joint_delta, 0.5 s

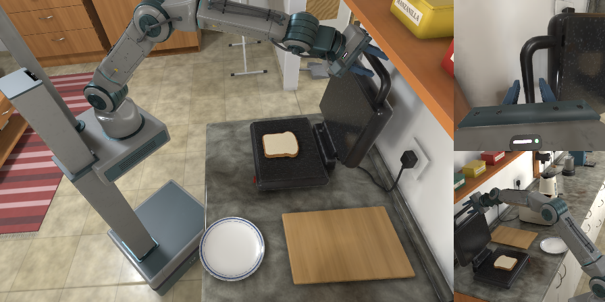R joints 63 41 1 59 41 23 42, 490 -699 363, 63 -62 -46, -33 33 -89, 40. Torso joints 586. Camera -202 -891 783, 43 51 -74, 68 -72 -10

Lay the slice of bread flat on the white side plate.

R518456520558512489475500
